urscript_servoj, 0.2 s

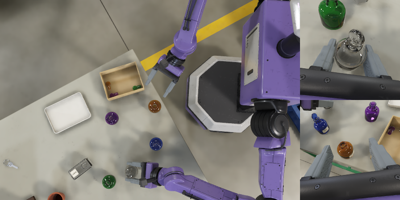R joints 133 15 55 116 45 17 80, 462 132 139, 41 71 -57, 87 -50 0, 72. L joints 114 100 52 115 42 33 29, 546 467 25, 82 0 -57, 0 -100 0, 54. Torso joints 675. Camera 470 323 1265, 1 -12 -99, -100 -8 -1
servoj([2.3183, 0.2562, 0.9666, 2.0189, 0.7864, 0.3037, 1.3981]) # right
rq_move(61) # right
servoj([1.9923, 1.7398, 0.9091, 2.0001, 0.7263, 0.5745, 0.5043]) # left
rq_move(109) # left
set_torso([0.675])

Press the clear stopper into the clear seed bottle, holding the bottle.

servoj([2.3193, 0.2546, 0.9655, 2.0171, 0.7930, 0.3005, 1.3990]) # right
servoj([1.9918, 1.7387, 0.9091, 1.9988, 0.7289, 0.5752, 0.5027]) # left
rq_move(136) # left
